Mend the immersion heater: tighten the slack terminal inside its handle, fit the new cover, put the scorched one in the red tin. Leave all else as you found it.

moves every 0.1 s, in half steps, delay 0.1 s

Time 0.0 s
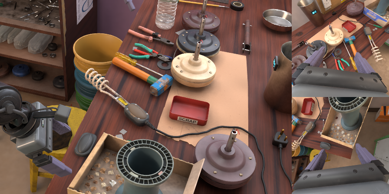C542 R471660379547585524517518403094e363593360 L514642522551568447416526452094e430550595

hold
R502498500
R508494503
R517486506498500498500e513496488
R527478509497500496500e521490479
R535468508496500497500e529486474
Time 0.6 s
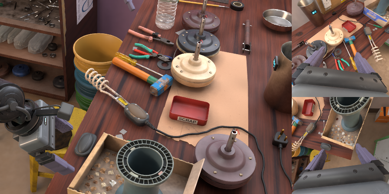C542 R473659379547585523517517403094e365593359 L514643522551568447416526452094e430550595

R544460510495500495500e538484469
R548454512493500495500e543478462
R548450510491502495500e549470457
R545446508491502493500e548464453
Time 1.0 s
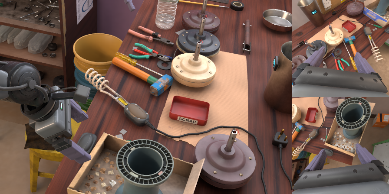C542 R484649382551584519517512402094e376587349 L514642522551568447416526452094e430550595

R541446505491504493500e548456449
R534446498491508493500e548448447
R529446488491510493500e544442448
R519450479491512493500e538436449
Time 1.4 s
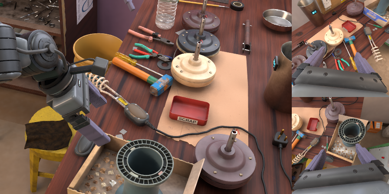C542 R492637382556582510513504401094e386576338 L514643522551568447416526452094e430550595

R512454468491516493500e532428449
R505458459491518493500e524426452
R497460448491520493500e515426458
R490464441493524493500e507426461
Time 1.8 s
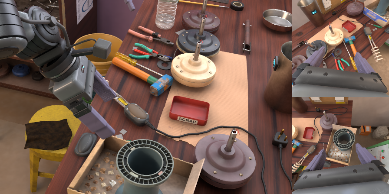C542 R495627374561579497500496400094e391560327 L514643522551568447416526452094e430550595

R486466435495526493500e500426466
R479470434497526494500e492432471
R475472433499526494500e484438474
R471474435501528492500e479444479
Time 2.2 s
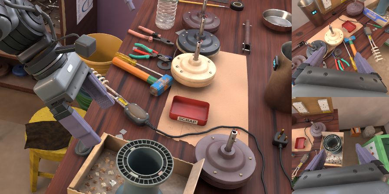C542 R491619360562576482480493402094e390544320 L514642522551568447416526452094e430550595

R472476439501528492500e477452481
R473480445503524494500e478458487
R472484453503522494500e476466489
R475486461501518494500e479474495
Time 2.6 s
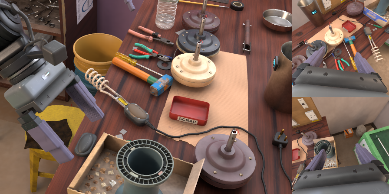C542 R485615348562573472462496407094e386536317 L514643522551568447416526452094e430550595

R480490470501514496500e481480492
R485494480501512496500e487488496
R490496487502508498500e494492499
hold
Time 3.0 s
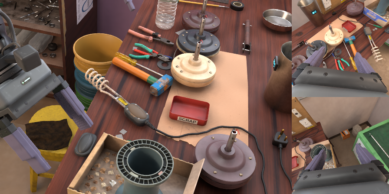C542 R480612341561571465451499413094e381532316 L514643522551568447416526452094e430550595

hold
hold
hold
L499502494498500502500
L498504482497498504500
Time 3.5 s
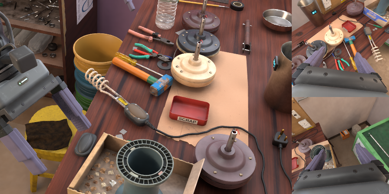C542 R480612340561571465450500413094e381531316 L514643522551568447416526452094e430550594

L494506467493494509500
R500500498 L490508451490492513500e513518488
L489508435486490518500e520522481
L485506419485490522500e525526477
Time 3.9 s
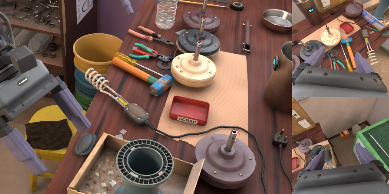C542 R480612340561571465450500413094e381531316 L512644513548569445417515447094e432554592

L481504404483490526500e530532470
L478500390484490528500e536534463
L472496379484490530500e543534456
L467490371486490532500e552530449
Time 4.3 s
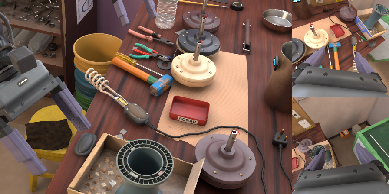C542 R480612340561571465450500413094e381531316 L509645494540570440420494440094e438560586

L462482366488492534500e559526442
L458472366492494531500e564518435
L453468369496494531500e569510428
L449464375502494528500e575500422
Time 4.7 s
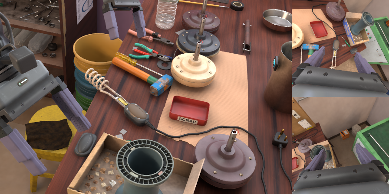C542 R480612340561571465450500413094e381531316 L499640461524573436430468436094e454566569

L447460388507496521500e574490418
L449460404510496517500e574478416
L453462417511494511500e571466412
L459464435515494504500e567454413
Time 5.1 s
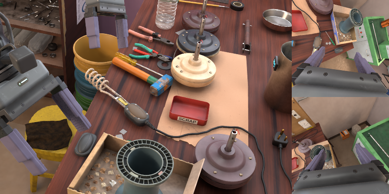C542 R480612340561571465450500413094e381531316 L487631437515580441438461432094e470562550

L465466450518492498500e561446411
L477468465517492494500e553438412
L487468477517490488500e544434418
L498468486514490482500e537430425
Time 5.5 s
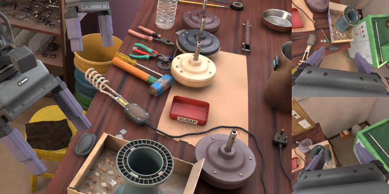C542 R480612340561571465450500413094e381531316 L481625427519585451441470425094e480552535

L505470493512490480500e527432428
L514472500511490478500e519436433
L518470502507490479500e512438440
L520472501505492479500e509444448
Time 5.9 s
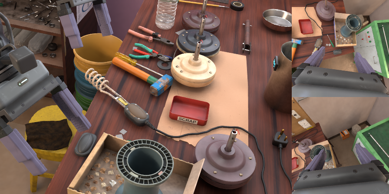C542 R480612340561571465450500413094e381531316 L482617426538584462444488418094e487534516

L521474503503494479500e504450455
L519476504502494484500e501458464
L517480504502496488500e500466472
L510486503501498490500e497478480
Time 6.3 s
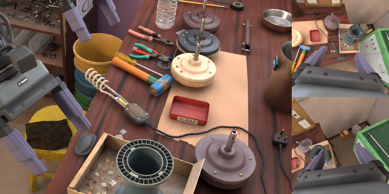C542 R480612340561571465450500413094e381531316 L487612427551579466447498415094e487524508

L506492501e499486490
L502498502500500498500e499494496
Re500496500 L500498500e500500498
hold
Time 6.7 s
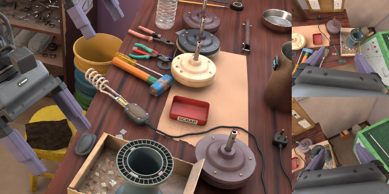C542 R480612340561571465450500413094e381532316 L488610427555577466448500415094e487522507

hold
hold
L500500500
B503500500
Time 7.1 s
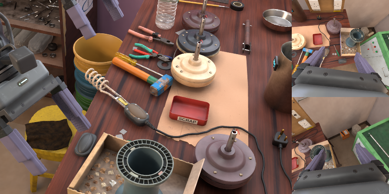C542 R480612340561571465450500413094e381531316 L488610427555577466448500415094e487522507

B511500500
B517499500
B516499500
hold
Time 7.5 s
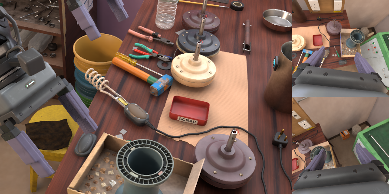C542 R485612339561571465450500413094e387531314 L493610426555576466448500415094e492522506

hold
hold
hold
hold
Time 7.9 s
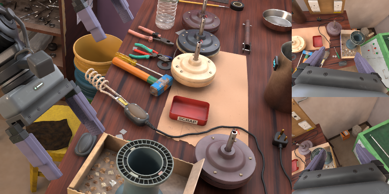C542 R485612338561571465450500413094e387531314 L494610425555577466448500415094e493522506

hold
R500502500 L500502500
R500508500e500508500 L500508500e500508500
R500516500e500518500 L500516500e500518500
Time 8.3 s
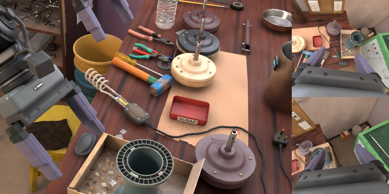C542 R485613338561571465450500413094e387532314 L494611425555577466448500415094e493523506

R500526500e500528500 L500526500e500526500
R500534500e500536500 L500534500e500534500
R500544500e500542500 L500544500e500544500
R500552500e500546500 L500552500e500548500
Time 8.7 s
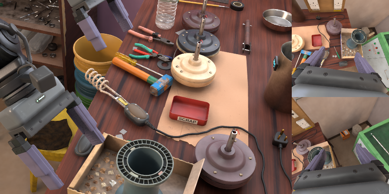C542 R485621338561571465450500413094e387540314 L494619425555577466448500415094e493531506

R500552500e500544500 L500552500e500548500
R500542500e500540500 L500540500e500540500
R500540500e500540500 L500540500e500540500
R500536500e500540500 L500538500e500540500
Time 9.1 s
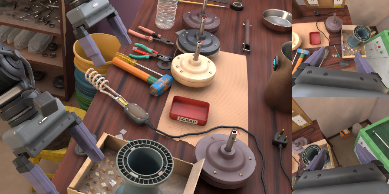C542 R485631338561571465450500413094e387549315 L494629425555577466448500415094e493541506

R498542500e500542500 L500542502e500542500
R500544500e500544500 L502544500e500544500
R500544500e500544500 L500544500e500544500
R500542500e500544500 L500542500e500542500
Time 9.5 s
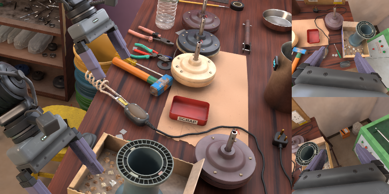C542 R485641338561571465450500413094e387559315 L494639425555577466448500415094e493551506

R500542500e500544500 L500542500e500542500
R500542500e500544500 L500542500e500544500
R500544500e500544500 L500544500e500544500
R500546500e500544500 L500546500e500546500
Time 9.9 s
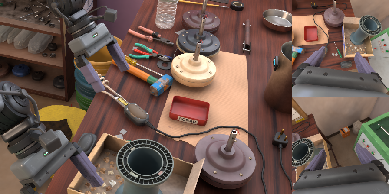C542 R485651338561571465450500413094e387569315 L494649425555577466448500415094e493560506

R500542500e500542500 L500542500e500542500
R500540500e500542500 L500540500e500540500
R500542500e500542500 L500542500e500542500
R500544500e500542500 L500544500e500544500
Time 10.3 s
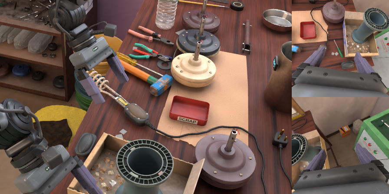C542 R485660338561571465450500413094e387578315 L494658425555577466448500415094e493570506

R500540500e500540500 L500540500e500540500
R500536500e500538500 L500534500e500536500
R500528500e498536500 L500528500e500532500
R500518500e498528500 L500520500e500524500
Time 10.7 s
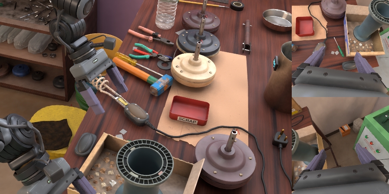C542 R485668338561571465450500413094e387585315 L494665425555577466448500415094e493577506

R500510500 L500510500
hold
hold
hold
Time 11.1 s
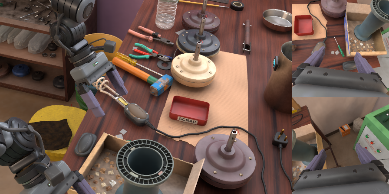C542 R485669338561571465450500413094e387589314 L494667425555576466448500415094e493579506

hold
L515514494499490510460
L533528490499476522460
L551538485500464532460
L558548482501456540500
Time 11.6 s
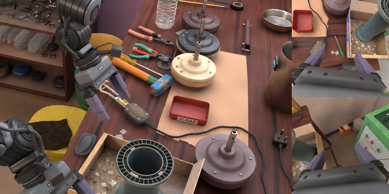C542 R485669339561571465450500413094e387589314 L499671424549583473459494409086e492583505

L562550480503452540460
L560550482505452536460
L545548486503462526472
L527548492502476516500
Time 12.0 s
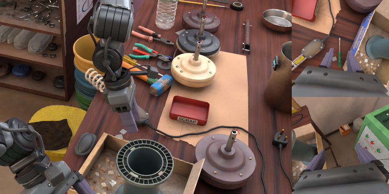C542 R485669338561571465450500413094e387589314 L511681420532594488492490401035e490590497

L514546498503488508500
L506538501
L502522500
hold
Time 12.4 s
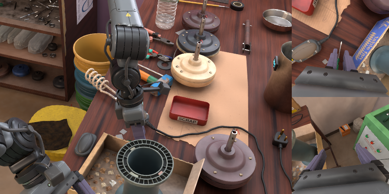C542 R485669338561571465450500413094e387589314 L514692419526596493505492400022e487596490

L500500500
hold
L500502500
L500506500
L500508500
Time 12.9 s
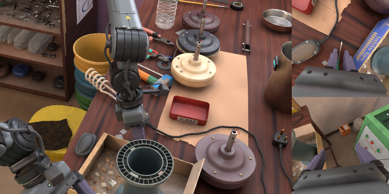C542 R485669338561571465450500413094e387589314 L515692419526596493505492400022e486597490

L500510500
L500510500
L500510500
L500510500
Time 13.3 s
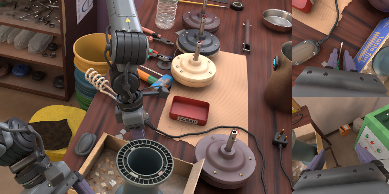C542 R485669338561571465450500413094e387589314 L514694419526596493505492400022e486598490

L500510500
L500510500
L500500500
hold
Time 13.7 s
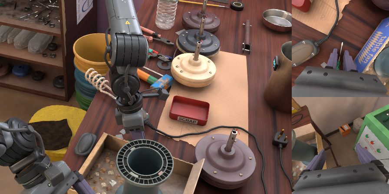C542 R485669338561571465450500413094e387589314 L514695419526596493504492400022e486598490

hold
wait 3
L500500500500500500478
hold
hold
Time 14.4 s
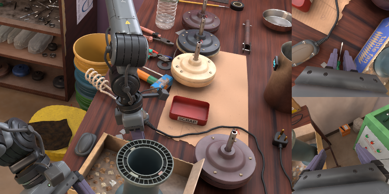C542 R485669338561571465450500413094e387589314 L514695419526596493505492400022e486598490

L500500500
hold
hold
hold
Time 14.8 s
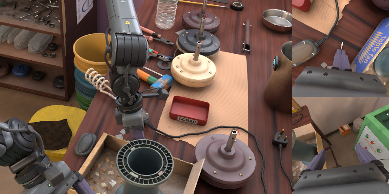C542 R485669338561571465450500413094e387589314 L514695419526596493505492400002e486598490

hold
R505484520504498497460 L500476500
R508468543509496493460 L500452502498500500500
R513452567515492490460 L506438511494496501500
R517442583519490487460 L510436527486488502500
